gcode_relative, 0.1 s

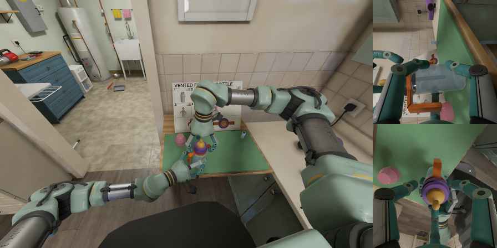R 442 -168 152, -2 1 -100, -99 17 2, 76, tips 0 -47 146, 40 23 146, -39 22 146. L 420 -173 72, 36 -93 -13, -51 -8 -86, 58, tips 0 31 144, 22 -8 144, -49 -27 146. Base. Camera 108 -22 592, 73 -19 -66, -25 -97 0

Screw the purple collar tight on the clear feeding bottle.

T1 G91 G1 X-0.1 Y-0.4 Z-0.6 A0.2 B-0.2 C11.8 S75.9
T2 G91 G1 X0.0 Y0.0 Z0.0 A0.0 B0.0 C0.0 S43.0
